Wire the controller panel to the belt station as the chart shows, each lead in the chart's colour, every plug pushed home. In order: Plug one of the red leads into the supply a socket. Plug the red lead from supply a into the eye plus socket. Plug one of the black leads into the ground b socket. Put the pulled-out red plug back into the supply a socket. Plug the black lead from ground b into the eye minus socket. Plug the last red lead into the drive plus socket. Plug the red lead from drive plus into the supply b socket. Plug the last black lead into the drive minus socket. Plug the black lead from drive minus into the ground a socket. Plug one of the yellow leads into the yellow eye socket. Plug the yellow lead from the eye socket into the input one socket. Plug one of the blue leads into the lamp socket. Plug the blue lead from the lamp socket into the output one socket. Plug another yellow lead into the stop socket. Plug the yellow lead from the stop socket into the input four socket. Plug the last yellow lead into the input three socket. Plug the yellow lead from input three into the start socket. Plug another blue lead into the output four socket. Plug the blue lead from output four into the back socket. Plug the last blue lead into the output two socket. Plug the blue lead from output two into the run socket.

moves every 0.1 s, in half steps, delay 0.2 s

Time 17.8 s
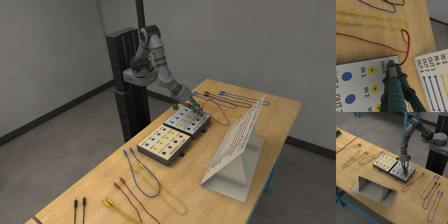C534 R538688529562578505578438504014e475581553

R497522498
R497522498
R502516501
R502514501
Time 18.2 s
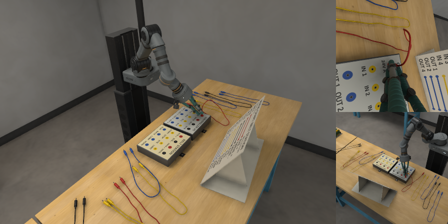C534 R537689529560580505580440504014e476582553

R502506501
R500500500
R500498500501500503500
R500496500
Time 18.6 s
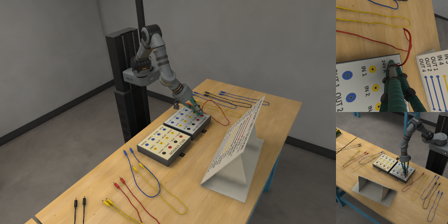C534 R537689529559581505581441504014e476581553

hold
hold
hold
hold
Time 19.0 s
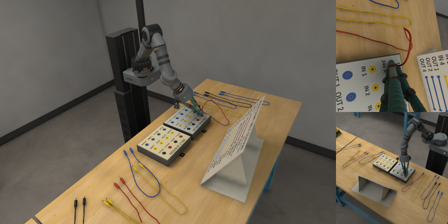C534 R538689529558581505581442504014e476581554

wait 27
R500496500501500498510
hold
hold
hold
R497498501
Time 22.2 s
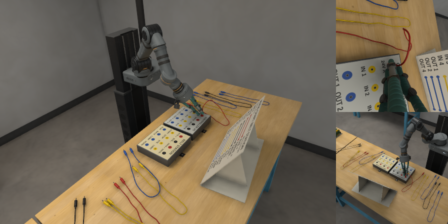C534 R538689529558581505581441504024e476581554

R494490501
R491478499
R487464498
R483454501501502503500
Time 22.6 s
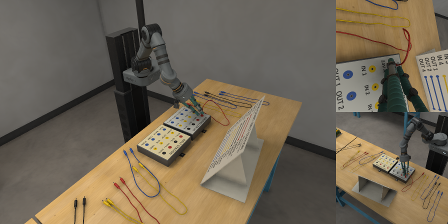C534 R537688529559581505581441504024e475580554

R484450506506504506500
R487450513512506510500
R491454518521510516500
R495456523526514519500
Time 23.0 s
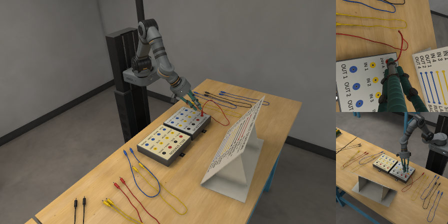C534 R534678529557582505582443502024e471575560

R494458527528514523500
R495462533528514523500
R500472540528514523500
R506482549528514523500
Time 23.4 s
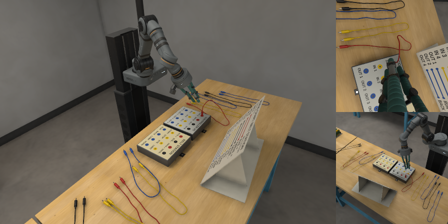C534 R532668534547587515588455485024e472572565

R511494560527514525500
R512510565521514526500
R511532560516516527500
R508548550511516531500
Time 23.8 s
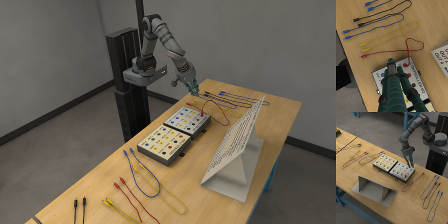C534 R533664546532590530592479466024e480572568

R504556541504514534500
R504556534497514534500
R504554531493514533500
R504552531493514533500
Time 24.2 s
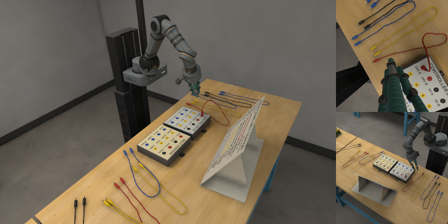C534 R534675557514594533589503454024e492575570

R503548528493514533500
R504544524491514532500
R505540522491514532500
R505536522492514531500
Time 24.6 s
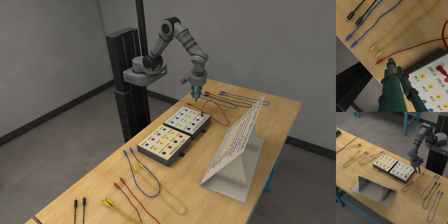C534 R535686563492596528580522445024e506580572

R504528517493512522500
R502518508496508514500
hold
hold
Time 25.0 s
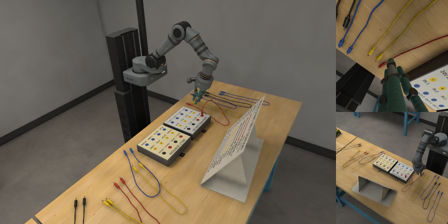C534 R536693567476594524569534436024e517586574

hold
R491506511502498501500
R481512519506498506500
R472516525507496507500
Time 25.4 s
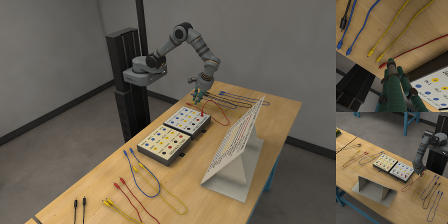C534 R536693567474594524568535435024e517586574

R467518529509496508500
R466520530510496511500
R470520528508496510500
R480522520506498506500
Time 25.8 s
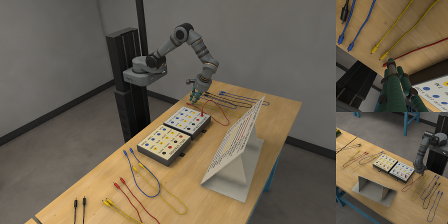C534 R530697572469591528567542439024e519587574

R488522511
R495518504
R499512502
hold
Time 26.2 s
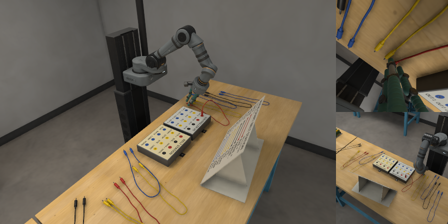C534 R525702577464588532566548442024e521591573

R500506500
hold
hold
R500506500500500500476
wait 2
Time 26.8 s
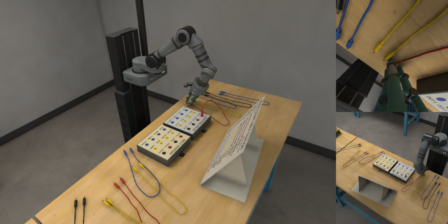C534 R525702577464588531566548442024e521591573

hold
hold
hold
hold
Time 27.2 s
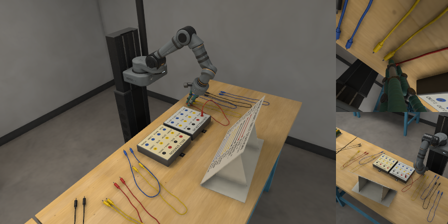C534 R525703577464588531566548442015e522591573

hold
hold
hold
R499494502500498493500
R499484502500498486500
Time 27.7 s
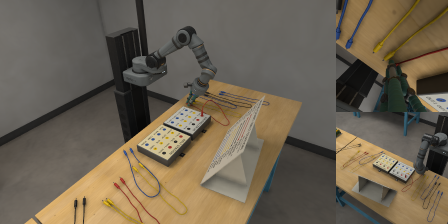C534 R525703577464588532566548442014e522591573

R498468499501496477500
R496452495502496468500
R491440485502496463500
R489432473502498463500
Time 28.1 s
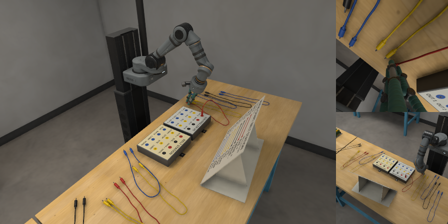C534 R525698577476592531573538444014e510581575

R488424464502498463500
R487416458502498463500e390462504
R485412454501500465500
R482416447500502464500
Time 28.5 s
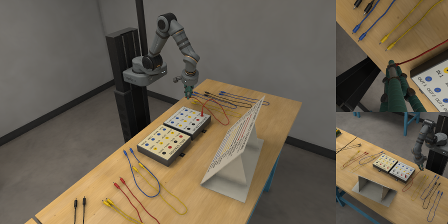C534 R523685572499595530582518445013e493572577

R482436436500502464500
R481458423497502467500
R476480408492504468500
R474496397488506471500
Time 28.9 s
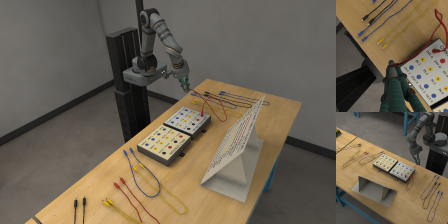C534 R519666558528592529583492444013e469567577

R472502396485506471500
R473502394483506472500
R471502398479504474500
R471502398476504478500
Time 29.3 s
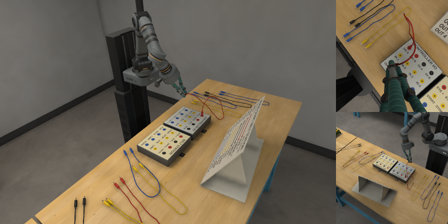C534 R514665539547586521577472443013e461569569

R474502397474504478500
R475504395469504478500
R474504397468504476500
R475506403469502478500
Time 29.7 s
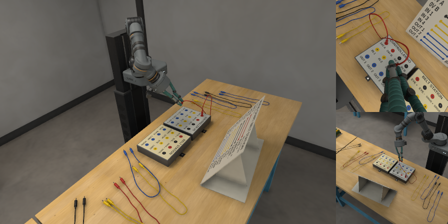C534 R507666514564577504568446450013e451574556

R479514412468500479500
R484528425468498479500
R492546450466498478500
R498558470467498481500
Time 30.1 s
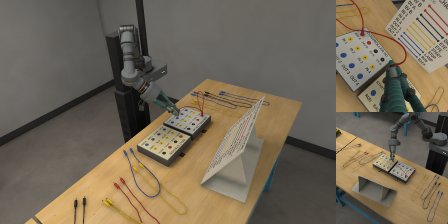C534 R502667495574566489559428462013e445580548

R506560483472498484500
R515556488480498490500
R517540492490498493500
R516522494
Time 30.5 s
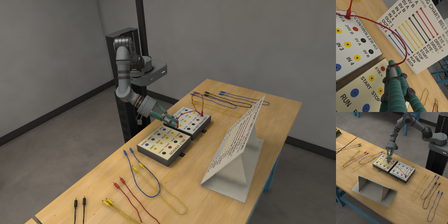C534 R501679487583551477548414482013e440592536

R509508497
R504502501
hold
hold
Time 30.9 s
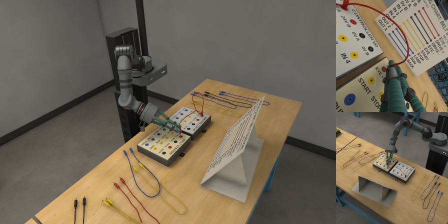C534 R504685485585547475546412486013e442598532

hold
R503506499499500504500
R503510499499500509500
R504510501499500509500
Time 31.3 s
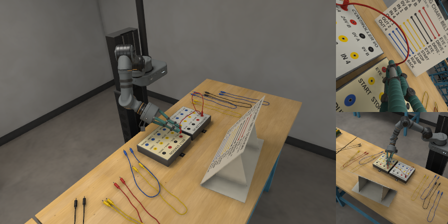C534 R504685485584549475547413486013e442598532

R502508501
R500508500
R500508500
R501508498
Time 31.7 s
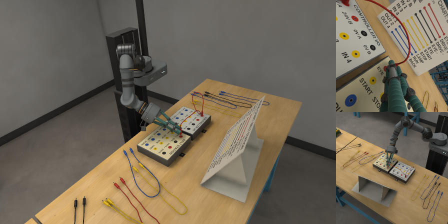C534 R505687485582552475550414487013e444597532

R500510500
R500508500
hold
R500504500502500501500
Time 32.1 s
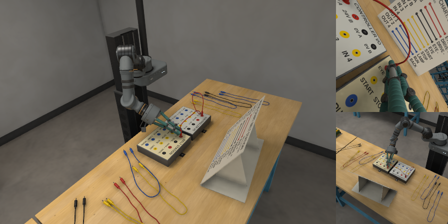C534 R505688485582551475549414487013e443599531

hold
R500504500502500504500
R500506500506500513500
R500506500508500524500
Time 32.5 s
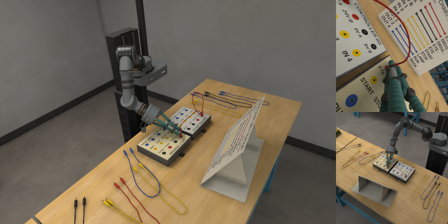C534 R505688485582552475550414487013e444598531

R502504501509500530500
R499502502508500532500
R499502502508502529500
R499502502509502527500
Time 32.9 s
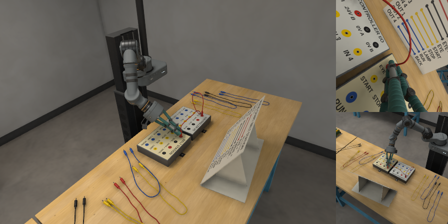C534 R505689485572567479564425482013e448593535

R500502500509500527500
R500504500507500526500
R500512500
R497520501498500499500
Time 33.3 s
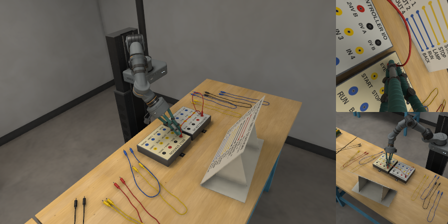C534 R505688485554582484579443478014e457588540

R497524501499500494500
R497524501
R500518500
R500516500504500505500
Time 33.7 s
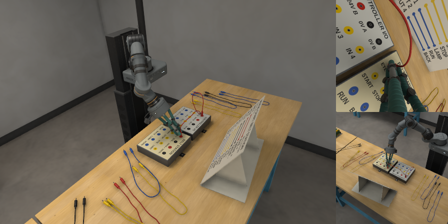C534 R505690485556581482578441479014e456588539

R500508500
R500502500
R499498502
hold
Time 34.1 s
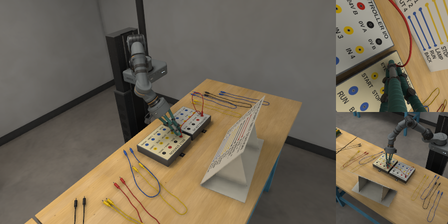C534 R505689485555582484579443478014e457588539

hold
hold
hold
hold
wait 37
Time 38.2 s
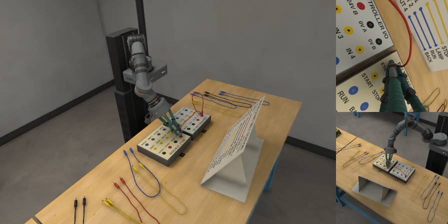C534 R505689485554582484579443478014e457588539

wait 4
R499498502500500500510
hold
hold
hold
R500496500
R497488501
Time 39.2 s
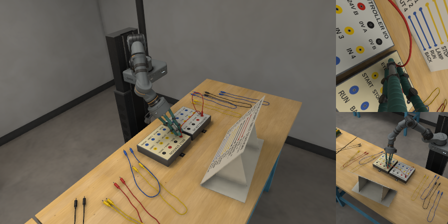C534 R505689485554582483579443478024e457588539

R492478502
R486464503
R483452508502502501500
R484442518508502503500
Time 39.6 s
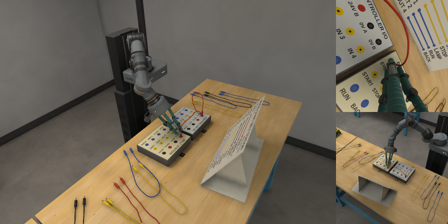C534 R503686485554582484579443478024e456585542

R489436528514502504500
R496430543522504507500
R508438558527504510500
R527458568530504512500
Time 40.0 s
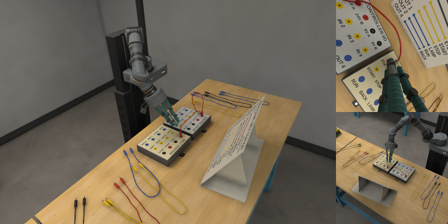C534 R500674489553584487580446474024e454580548

R545476577530504512500
R559490581528502511500
R563498586527500510500
R564500585524500511500
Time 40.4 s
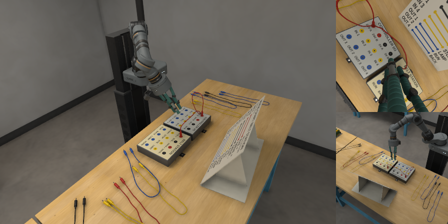C534 R507664505545589504583461459024e463575556

R566500586523500513500
R564500585520500513500
R566498586518500512500
R563498586516500513500
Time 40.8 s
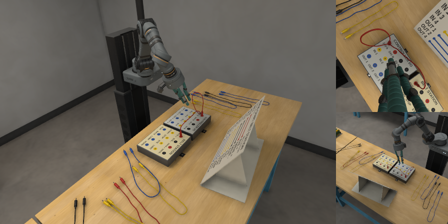C534 R519663522538591518585474454024e471574559

R561502585512500515500
R561512583509500515500
R559522581507500519500
R555534581504500519500
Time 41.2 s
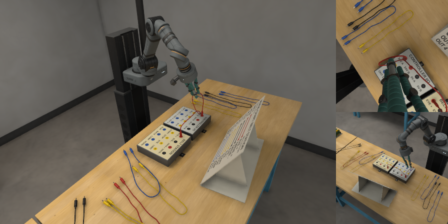C534 R535664543527592529587490451024e486574567

R553544580499500521500
R553548580497500522500
R554548578496500524500
R552548577495502526500
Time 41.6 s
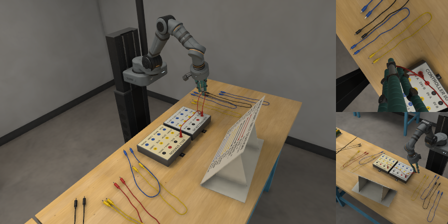C534 R547672560512594530587505451024e501576574

R551548579493502526500
R552546577491504525500
R552546577491504528500
R549546575491506528500
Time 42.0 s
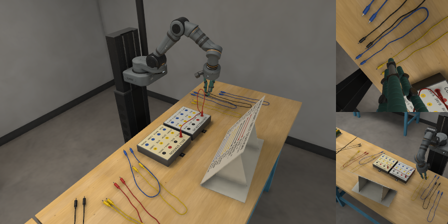C534 R559683577493596527584520449024e521584583

R544542564492506523500
R533530548494504517500
R517518528496502509500
R507508512498502503500
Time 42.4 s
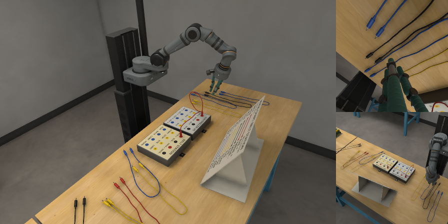C534 R568691591476594522577532445024e536594592

hold
hold
hold
R484500513498498496476
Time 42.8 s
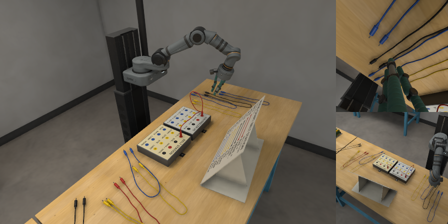C534 R570694595472594521575535443024e541598595

R468502527495498492500
R455506535495498490500e459450516
R453514536494498491500
R465520525496498495500
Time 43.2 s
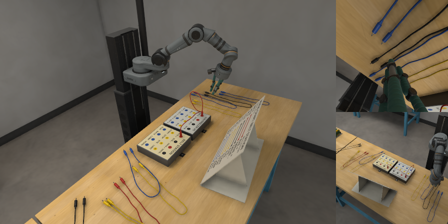C534 R567694598474595519576532443017e537593597

R479524517499498497500
R490524508
R493520503500500500500
R496514502
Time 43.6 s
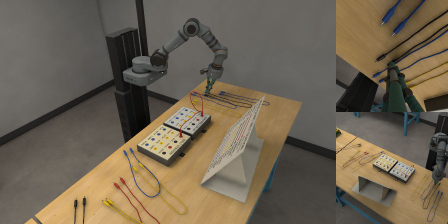C534 R559699604479597515579526444002e532587600

R499510502
hold
hold
hold
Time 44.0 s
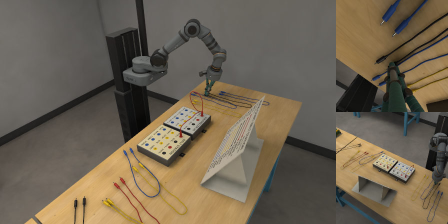C534 R558701604479597515578526444002e533588600

R497504508
R493504514
R487504520
R485504523
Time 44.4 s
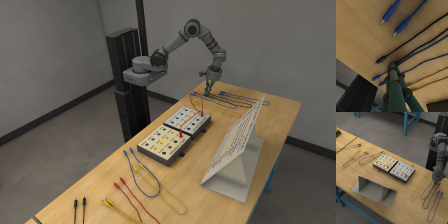C534 R558701605480597515578525443002e532588601

R484504525
R485504523
R484504525
R485504526
